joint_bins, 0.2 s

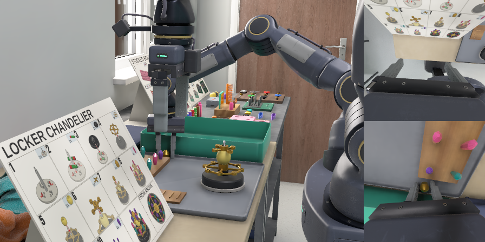R joints 24 59 19 62 -41 62 -100, 601 -342 20, 0 1 -100, 96 27 0, 30. L joints -1 6 0 99 -21 76 7, 400 280 281, 0 0 -100, 0 -100 0, 110. Torso joints 514. Base. Camera 167 1071 461, 26 -94 -22, -96 -27 2

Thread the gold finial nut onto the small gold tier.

128 128 127 129 127 127 129 70 128 128 128 128 128 128 128 255 128 128 128 128
